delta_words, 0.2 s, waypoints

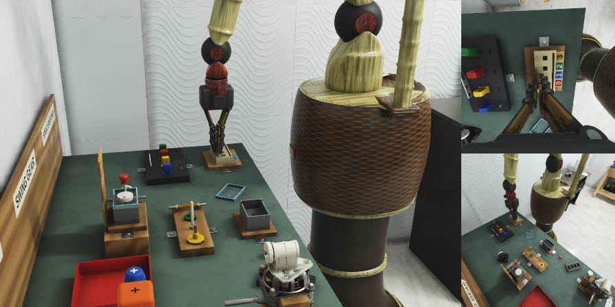R -42 545 1377, -1 100 0, 98 1 20, 0. Camera 605, 0 38 92, 100 0 0

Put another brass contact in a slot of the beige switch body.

R down 4 tipaway 0 close 1
